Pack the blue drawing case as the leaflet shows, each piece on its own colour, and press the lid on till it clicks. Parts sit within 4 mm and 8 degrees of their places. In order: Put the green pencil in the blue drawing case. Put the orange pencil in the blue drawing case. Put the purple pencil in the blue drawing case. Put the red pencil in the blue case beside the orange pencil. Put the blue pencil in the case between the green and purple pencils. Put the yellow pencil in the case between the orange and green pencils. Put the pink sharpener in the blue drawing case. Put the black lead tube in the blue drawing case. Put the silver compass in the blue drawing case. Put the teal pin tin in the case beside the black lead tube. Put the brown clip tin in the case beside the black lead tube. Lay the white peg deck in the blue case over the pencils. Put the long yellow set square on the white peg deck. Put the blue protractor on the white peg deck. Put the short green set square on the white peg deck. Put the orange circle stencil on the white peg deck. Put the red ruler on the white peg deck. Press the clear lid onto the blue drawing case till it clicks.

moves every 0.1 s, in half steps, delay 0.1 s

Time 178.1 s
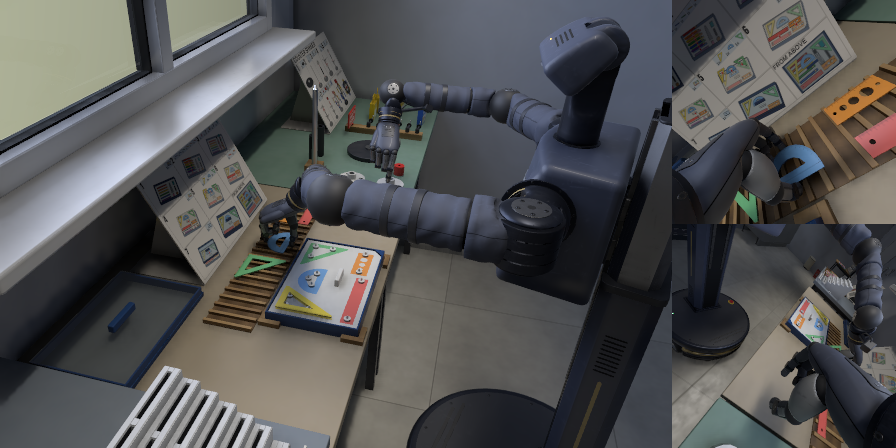C531 R544676609500600500483500401022t515521624i515572626m506543574r490540566l478539560e621629623 L470698557499600500597501474036t515491625i515424625m506456566r491460559l480461554e504623475

L507452486
L521454462
L531460436e482460437
L538472422e483462426
L541484417e487472425
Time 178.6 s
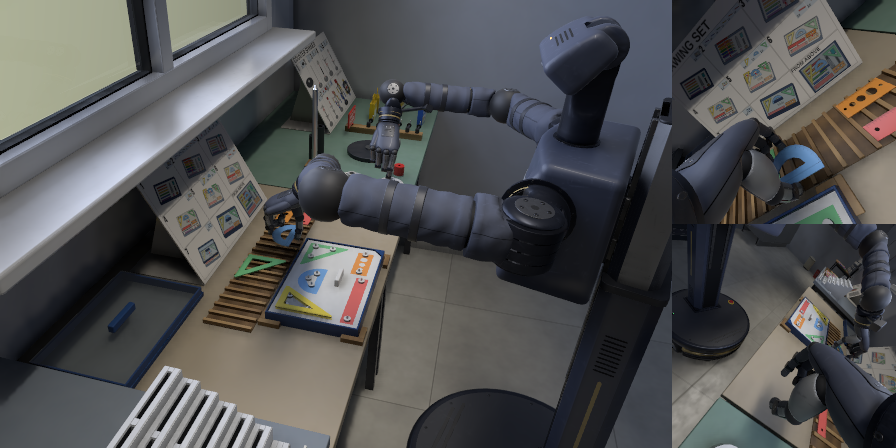C531 R544676609500600500483500401022t515521624i515572626m506543574r490540566l478539560e621629623 L475687547498600501597502475036t515491625i515424625m506456566r491460559l480461554e501615465

L542490415e490482422
L543490417e495482423
L543494417
L541498419
L534508431
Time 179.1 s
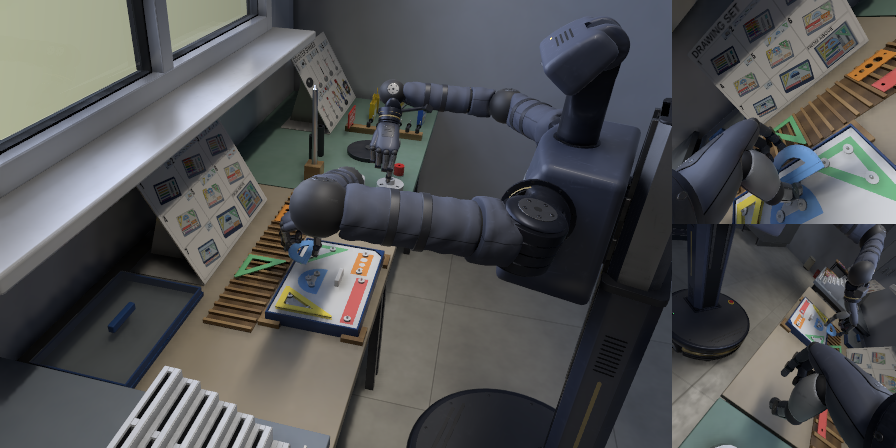C531 R544676609500600500483500401022t515521624i515572626m506543574r490540566l478539560e621629623 L487685524498600501597502475036t515491625i515424625m506456566r491460559l480461554e498610444

L525520446
L517526469
L507526488
L501516498498500499500
hold
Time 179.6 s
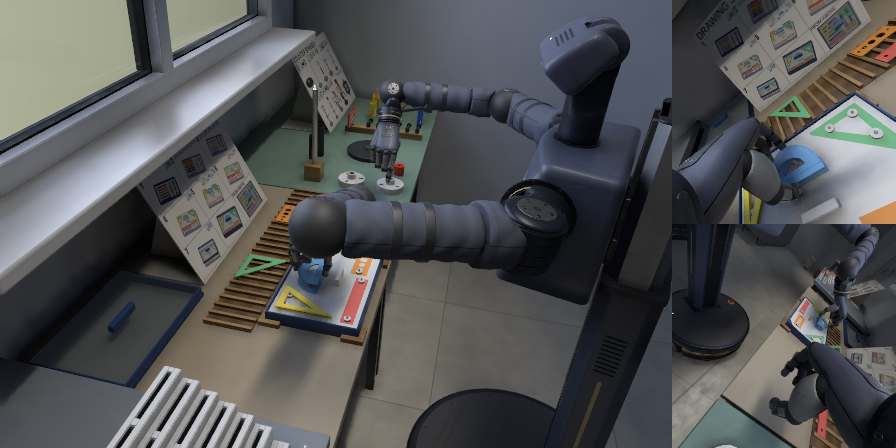C531 R544676609500600500483500401022t515521624i515572626m506543574r490540566l478539560e621629623 L492690514499600500597501475036t515491625i515424625m506456566r491460559l480461554e499612434

hold
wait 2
L500504500500500498500e500494500
L500508498497500497500
L500510498
L500512500498500499500
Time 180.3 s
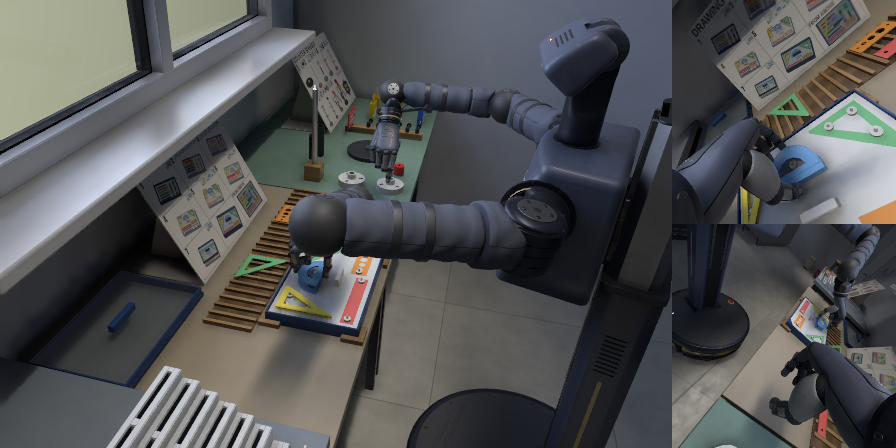C531 R544676609500600500483500401022t515521624i515572626m506543574r490540566l478539560e621630623 L492691514500600498597499474036t515491625i515424625m506456566r491460559l480461554e499612435

L500512500
L500510500
hold
hold
hold
